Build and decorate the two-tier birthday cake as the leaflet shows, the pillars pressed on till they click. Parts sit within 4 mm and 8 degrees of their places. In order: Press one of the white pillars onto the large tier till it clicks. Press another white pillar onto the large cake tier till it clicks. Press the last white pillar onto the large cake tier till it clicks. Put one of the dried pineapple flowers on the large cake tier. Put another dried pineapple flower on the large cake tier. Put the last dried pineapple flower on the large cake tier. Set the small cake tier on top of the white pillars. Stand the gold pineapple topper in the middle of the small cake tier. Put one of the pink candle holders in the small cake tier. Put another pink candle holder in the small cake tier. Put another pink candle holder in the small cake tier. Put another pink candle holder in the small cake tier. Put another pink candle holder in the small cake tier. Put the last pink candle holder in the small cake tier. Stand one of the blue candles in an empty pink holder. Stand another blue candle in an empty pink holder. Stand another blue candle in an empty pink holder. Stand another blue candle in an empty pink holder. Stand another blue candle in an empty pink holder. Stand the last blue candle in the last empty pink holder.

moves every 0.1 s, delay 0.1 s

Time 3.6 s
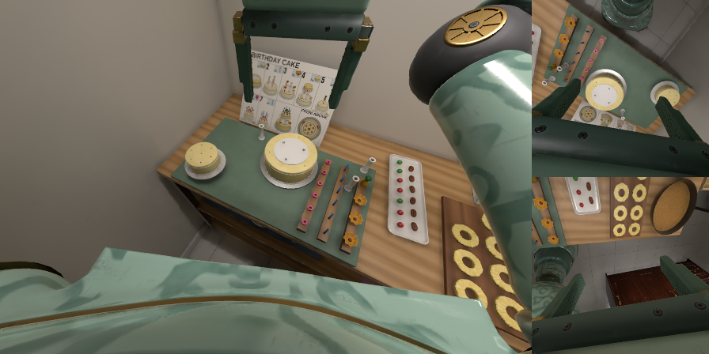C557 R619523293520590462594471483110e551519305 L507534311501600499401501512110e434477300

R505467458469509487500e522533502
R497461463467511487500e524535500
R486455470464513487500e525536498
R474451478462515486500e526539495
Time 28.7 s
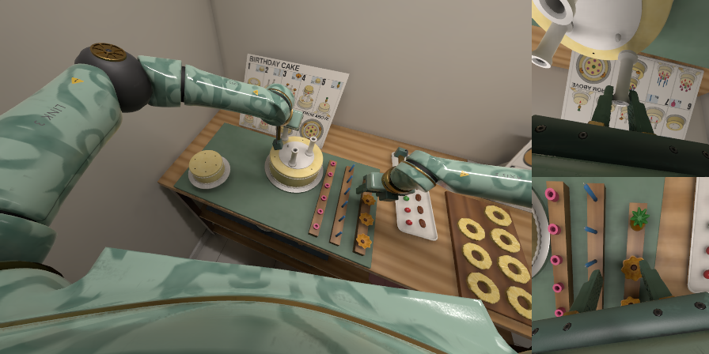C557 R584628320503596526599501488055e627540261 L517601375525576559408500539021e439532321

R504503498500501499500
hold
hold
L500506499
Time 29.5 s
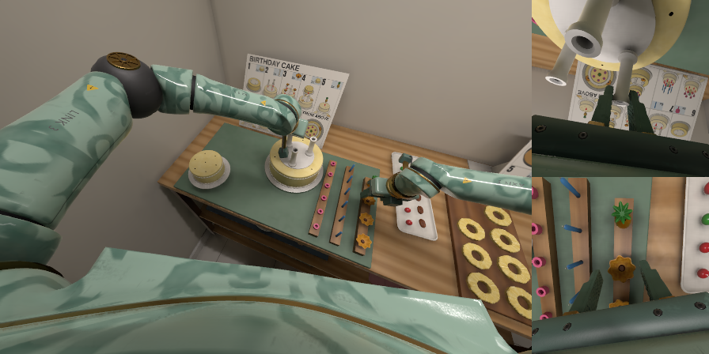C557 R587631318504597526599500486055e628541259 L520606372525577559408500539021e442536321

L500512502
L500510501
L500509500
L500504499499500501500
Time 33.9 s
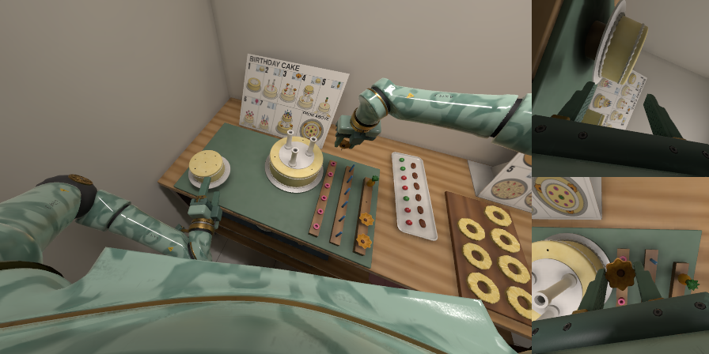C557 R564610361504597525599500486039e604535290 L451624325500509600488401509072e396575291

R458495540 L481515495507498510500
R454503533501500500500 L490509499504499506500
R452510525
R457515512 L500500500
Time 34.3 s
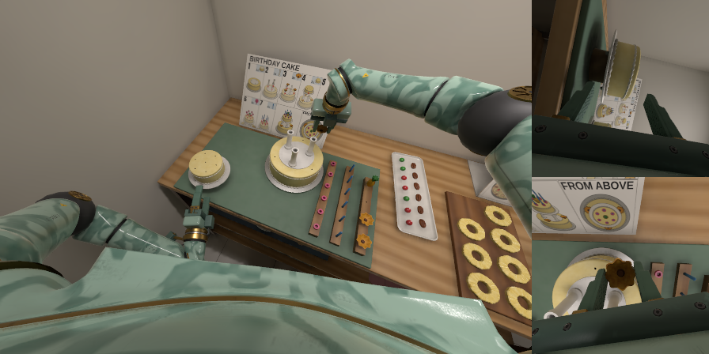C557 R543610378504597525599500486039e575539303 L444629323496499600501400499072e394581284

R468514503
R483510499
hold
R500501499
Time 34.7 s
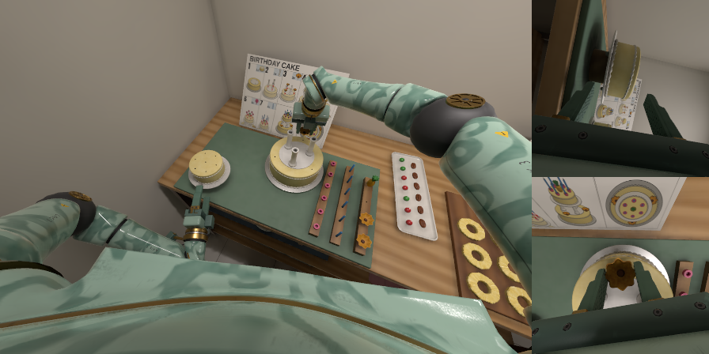C557 R535614379504597525599500486039e567541305 L444629323496500600500400500072e395581284

hold
hold
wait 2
R501500499
hold
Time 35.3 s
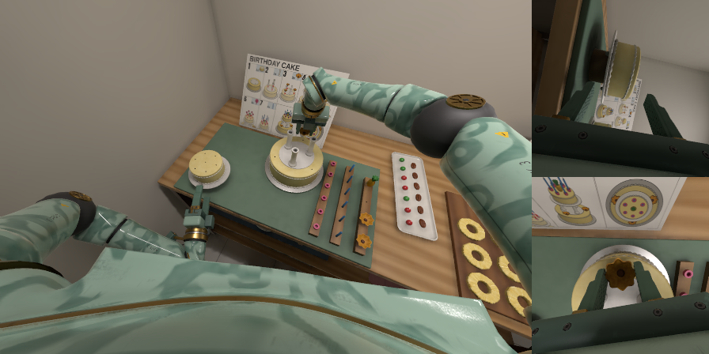C557 R535614379504597526599500486039e567542304 L444629323496500600500400500072e395581284

hold
R501499500
hold
R501502500
R501508499
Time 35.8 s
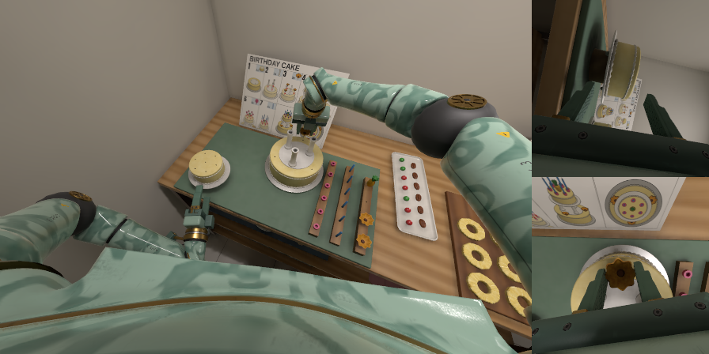C557 R535615379504597526599500486039e568542304 L444629323496500600500400500072e395581284

R501514499
R500518500
R500515500
R500508499
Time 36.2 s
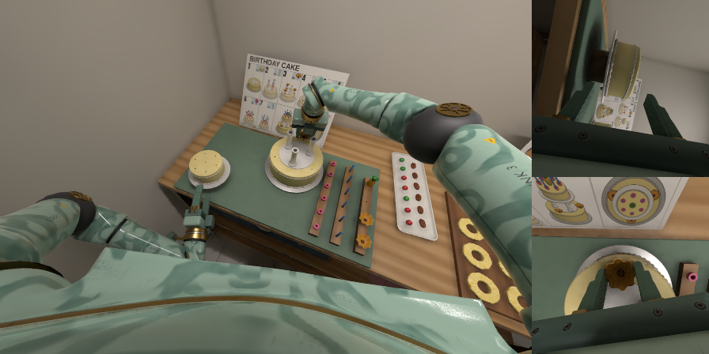C557 R535621378504597525599500486039e566546304 L444629323496500600500400500072e395581284

hold
R500500500500500500497
R500500500500500500509
hold
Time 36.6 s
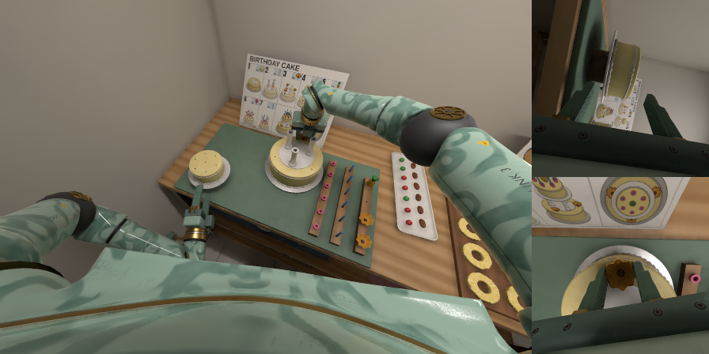C557 R535622379504597526599500486038e565546304 L444629323496500600500400500072e395581284

R500499499500500500497
R500499499500500500509
hold
hold
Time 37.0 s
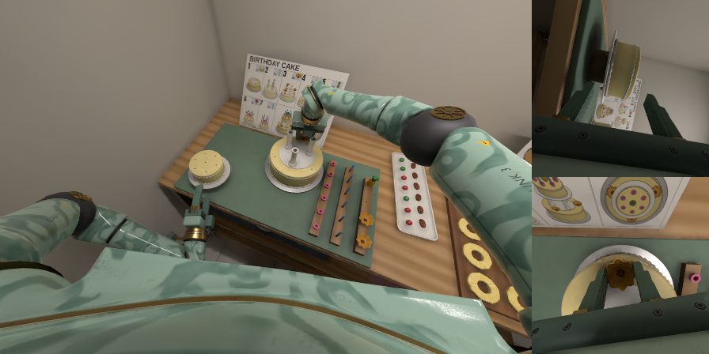C557 R535622378504597526599500486038e566546304 L444629323496500600500400500072e395581284

R500499500500500501513
hold
R501500500500500500500
hold
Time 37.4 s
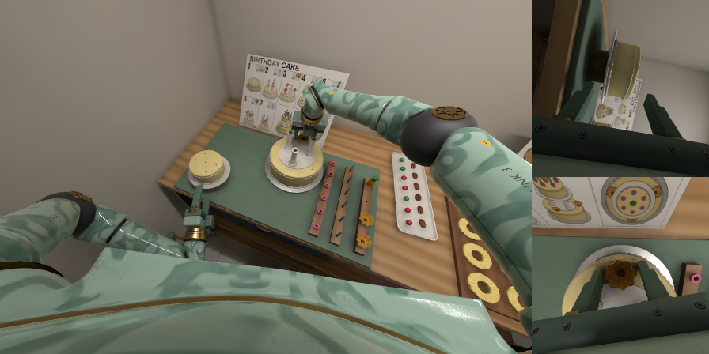C557 R535622379503597526599500486051e566546304 L444629323496500600500400500072e395581284

R500493499
R500480499
R505467496
R513460490499500500500
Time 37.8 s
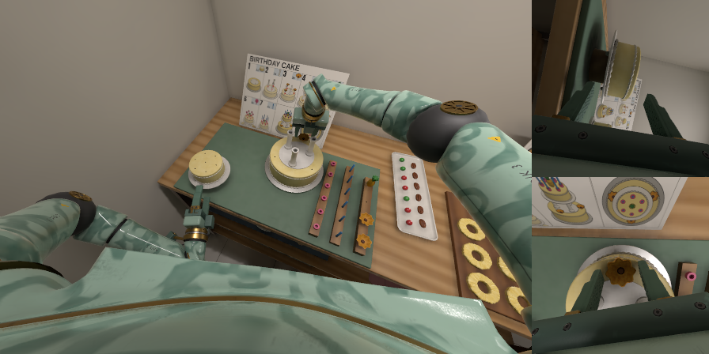C557 R535617378504597526599500486051e567544304 L444629323496500600500400500072e395581284

R523459482498500500500
R531466474
R536475467498500500500e553482481
R538483462497500500500e552487476
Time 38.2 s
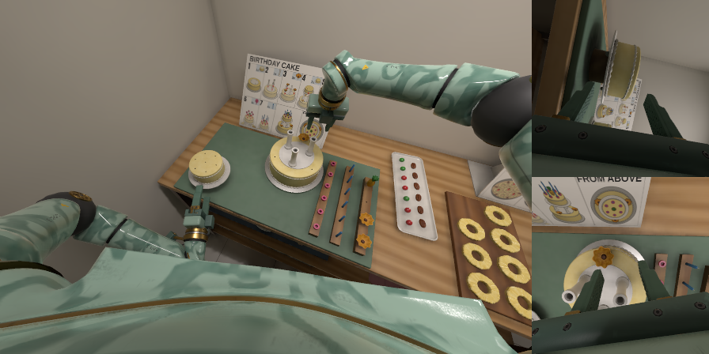C557 R545602370504597525599500486051e583532302 L444629323496500600500400500072e395581284

R538491459497499500504
R537497457497499501500
R535504455497500500500
R533509454497500500500
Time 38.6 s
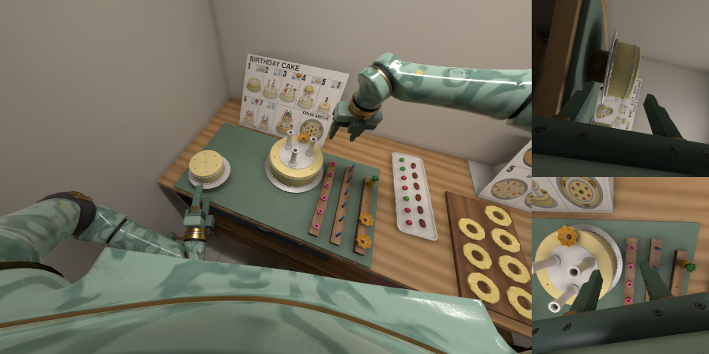C557 R562599351503598522599500487055e608528288 L444629323496500600500400500072e395581285

R529515453497500500500
R526520453
R523524453497500500500
R520528453
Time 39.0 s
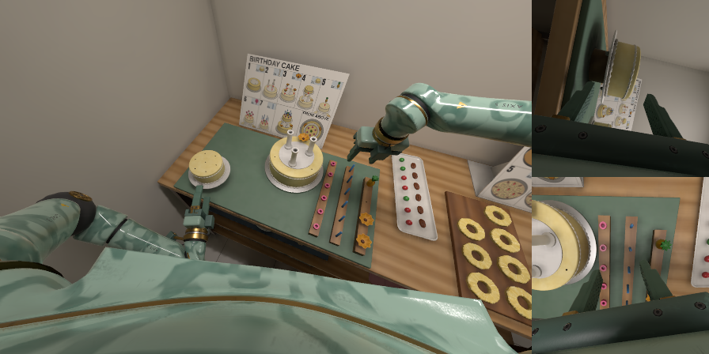C557 R573606332502598519599500487055e620530274 L444629323496500600500400500072e395581285

R517530455498500500500
R514532456497500500500
R511534457
R508536458498500500500
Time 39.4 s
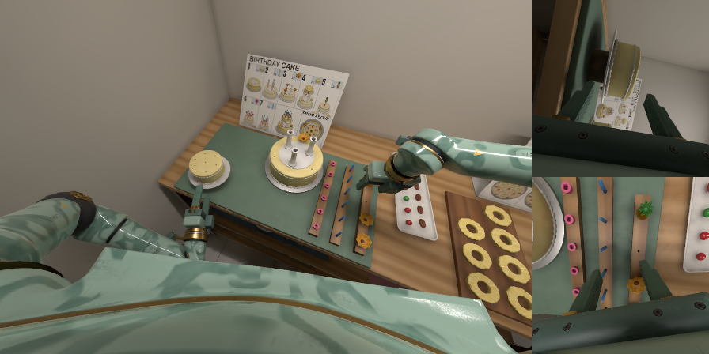C557 R579619314502599516599500487055e627536262 L444629323496500600500400500072e395581285

R506533463498500500500
R504527471
R502517481
R500508491
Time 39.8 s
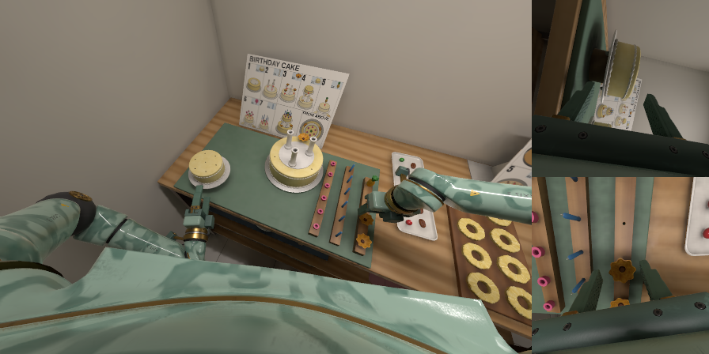C557 R580631301502599514599500487055e629540256 L444629323496500600500400500072e394581285

hold
hold
hold
R500512501
R499522501
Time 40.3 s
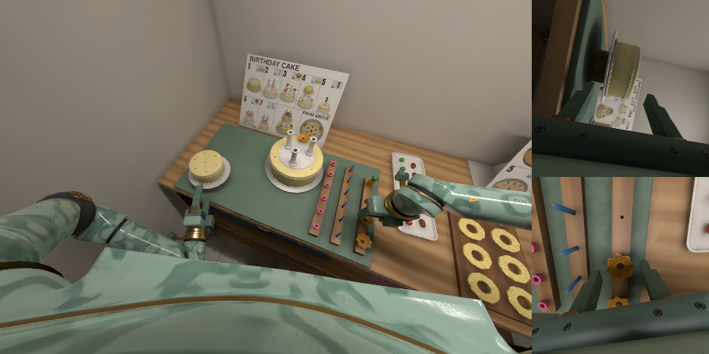C557 R580631301502599514599500487055e629541256 L444629323496500600500400500072e395581284

R499519501
R500507500
R500501500
hold
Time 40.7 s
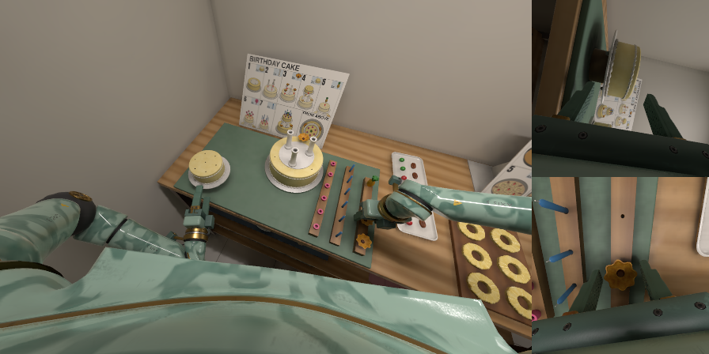C557 R580638301502599514599500487055e628544258 L444629323496500600500400500072e395581284

R500500500500500500497
R500500500500500500496
hold
R500499500500500500497
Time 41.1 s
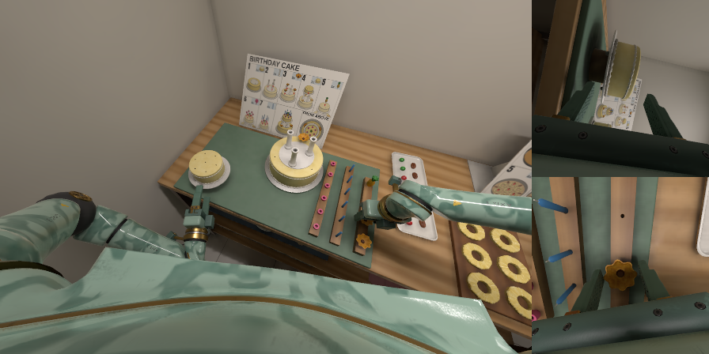C557 R580638301502599514599500487051e628544258 L444629323496500600500400500072e395581284

hold
R500499500500500500497
hold
R500500499500500500497
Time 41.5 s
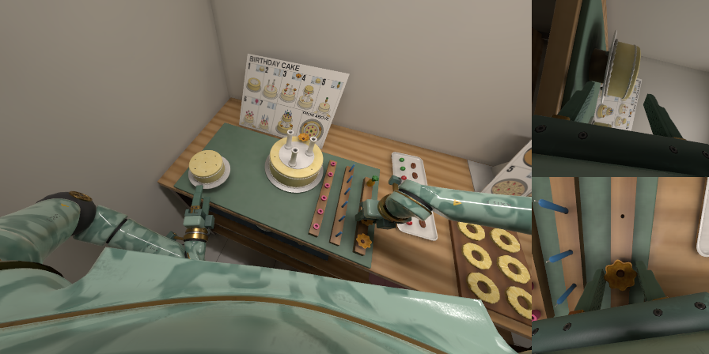C557 R580638301502599514599500487045e628544258 L444629323496500600500400500072e395581284

hold
R500500499500500500497
hold
hold
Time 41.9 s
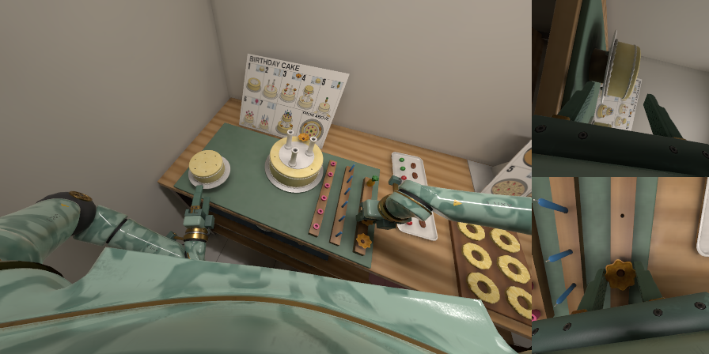C557 R580638301502599514599500487040e628544258 L444629323496500600500400500072e395581285

R500497500500500500497
R500486500
R498473502500500500496
R492465511500500500509
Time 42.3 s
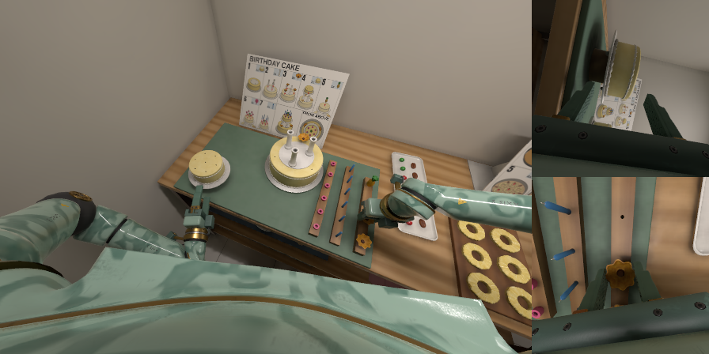C557 R580633301502599514599500487037e629541257 L444629323496500600500400500072e395581284

R485462521499500500497
R478461531499500500496
R473462536500500500509
R471465537500500500497
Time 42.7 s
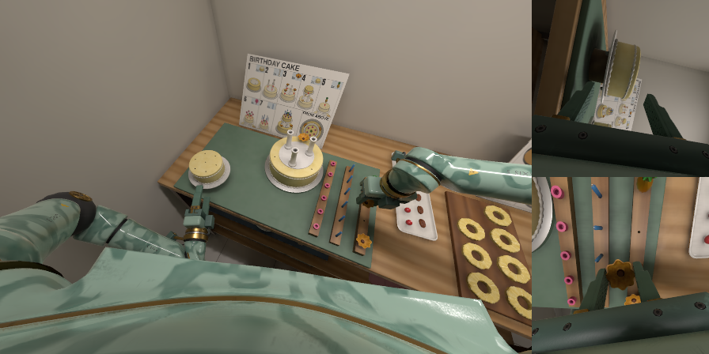C557 R573619311502599514599500487037e627537263 L444629323496500600500400500072e395581284

R469467537
R467468539500500500509
R465470539
R464473538
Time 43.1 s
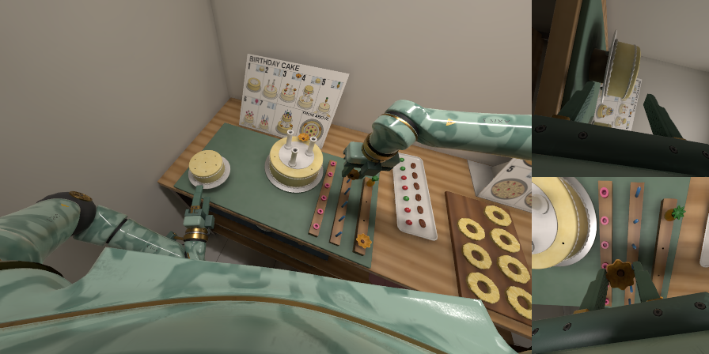C557 R561605327502599513599499487037e617531278 L444629323496500600500400500072e395581284

R462476538
R459480537501499501500
R456486536
R454493534
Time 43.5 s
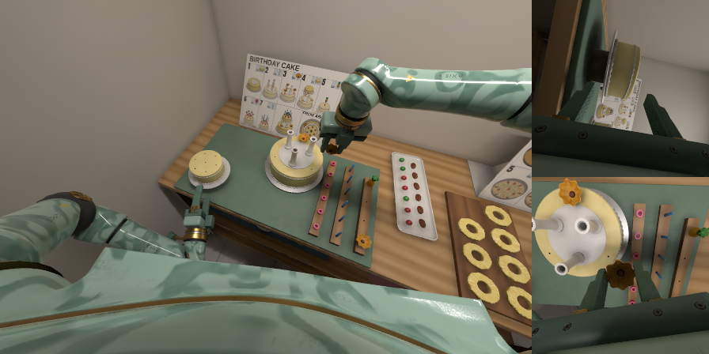C557 R544596343502599513599500487038e602527292 L444629323496500600500400500072e395581284

R452500531
R451511526
R451520520
R454531512
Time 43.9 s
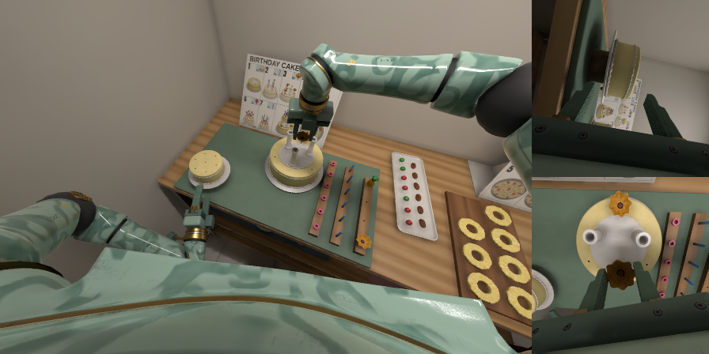C557 R522599356502599513599500487038e575530304 L444629323496500600500400500072e395581284

R459537505
R468535500
R478529498
R490517498
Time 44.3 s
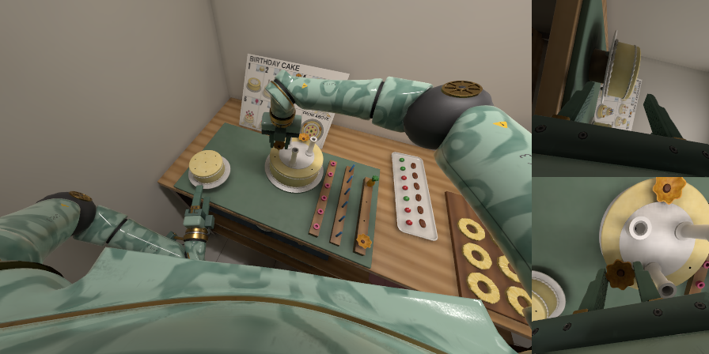C557 R509611357502599514599500487038e562537305 L444629323496500600500400500072e395581284

hold
hold
hold
R499503500
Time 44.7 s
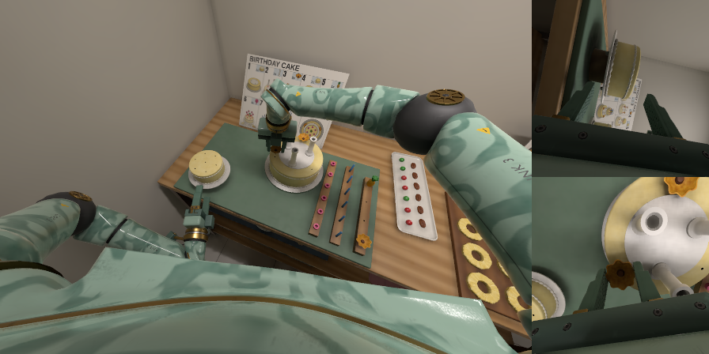C557 R507614357502599514599500488038e560540305 L444629323496500600500400500072e395581284

R499507501
R499509501
R500510500
R500513500
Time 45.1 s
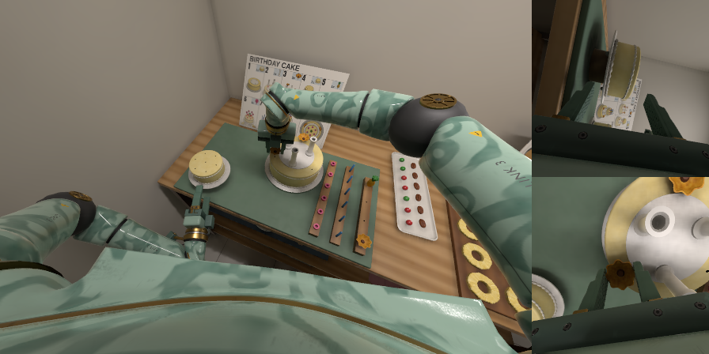C557 R507617357502599514599500488038e559542305 L444629323496500600500400500072e395581284

R501514500500501500500
R501509500
R500504499
hold
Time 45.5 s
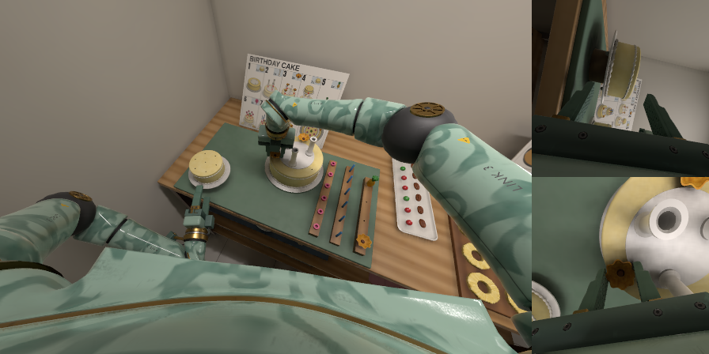C557 R507622357502599514599500487038e557545305 L444629323496500600500400500072e395581284

hold
hold
R500499500500500500513
hold
hold
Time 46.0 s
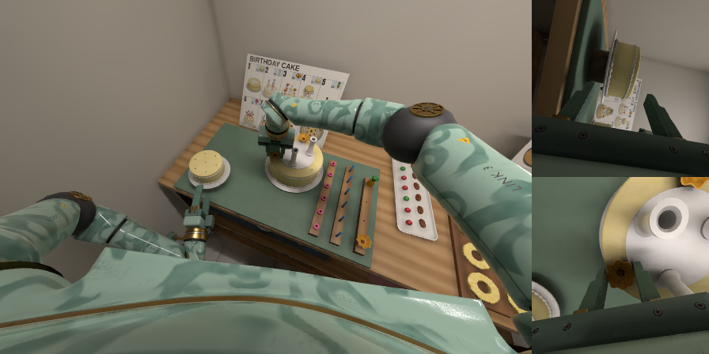C557 R507622357502599514599500487046e557545305 L444629323496500600500400500072e395581284

hold
R500498499
R500487499500499500500
R501473499
R503459497500495500500
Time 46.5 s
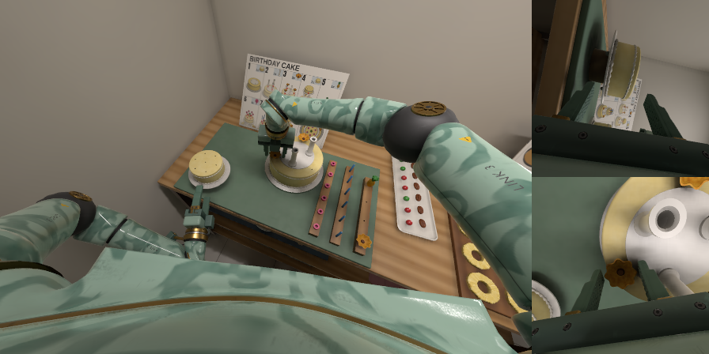C557 R507620357502599514599500487051e558544305 L444629323496500600500400500072e395581284

R506451493499492500500
R513451485499490500500
R521457477500490500500
R530471467500489500500e549479490
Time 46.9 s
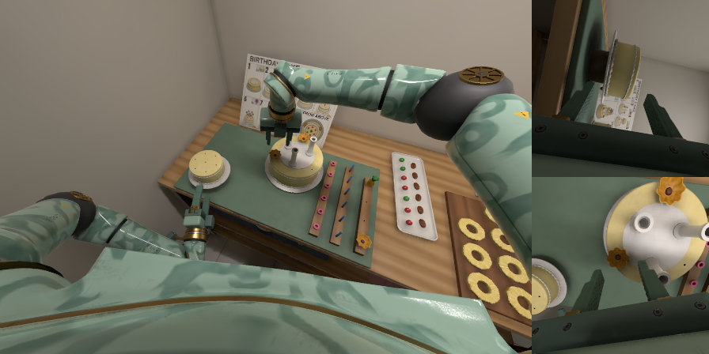C557 R510600353500599514600500499051e571528305 L444629323496500600500400500072e395581284

R535485462499489500504e551489486
R538499459499490500500
R537507459499490500500
R537514459499490499500
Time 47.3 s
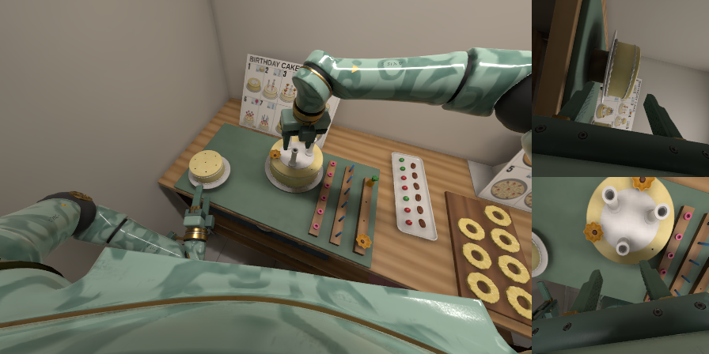C557 R522594340498599515599500512055e586525300 L444630323496500600500400500072e395581285

R536517460499490499500
R536521460499490499500
R535523461499489500500
R535526461499489500500
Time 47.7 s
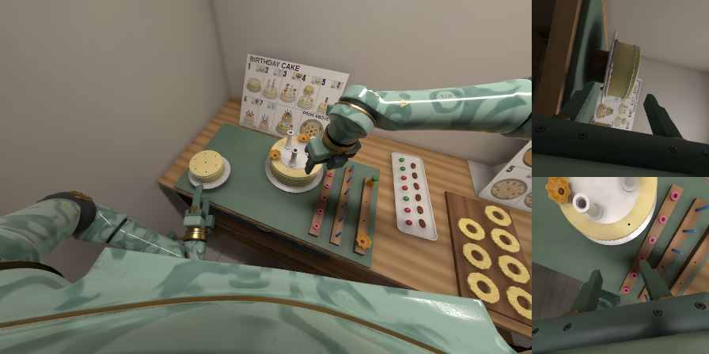C557 R537601324496599514597500526055e604527291 L444630323496500600500400500072e395581284

R535526462499490500500
R534527463500490499500
R533528463500490499500
R532529463499490500500
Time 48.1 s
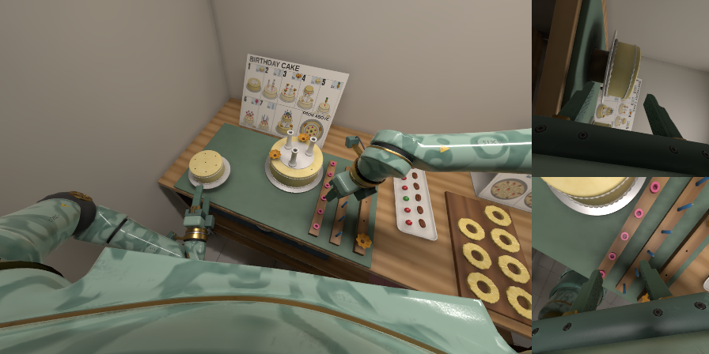C557 R551612308494599513592500540055e617531278 L444630323496500600500400500072e395581285

R533529464499490500500
R533529464500490500500
R531528465500490499500
R525524471500492499500
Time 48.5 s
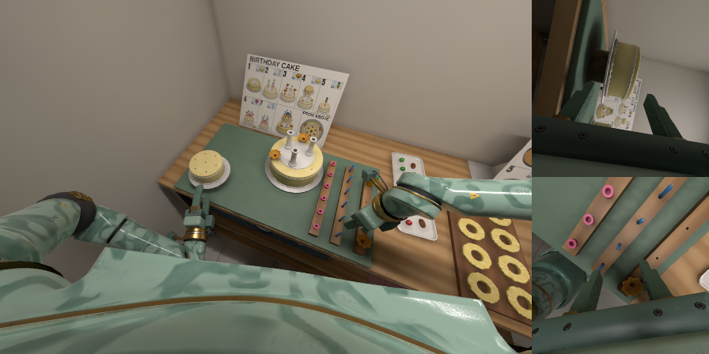C557 R564624293492599512585501553055e628536261 L444630323496500600500400500072e395581284

R519518478500494500500
R511510488500497500500
hold
hold
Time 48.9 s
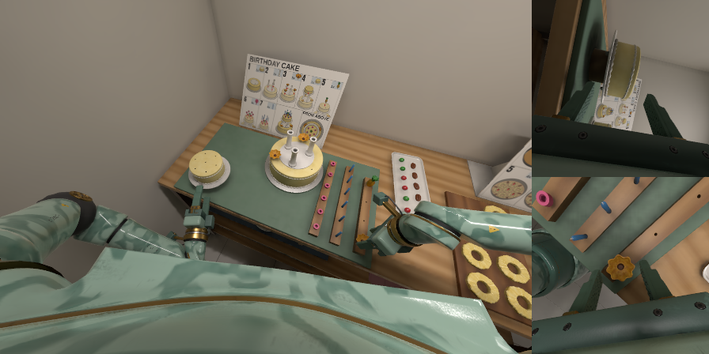C557 R572631284491599511579500561055e632538251 L444629323496500600500400500072e395581285

R500499500
R500501500
R499512500
R498521500
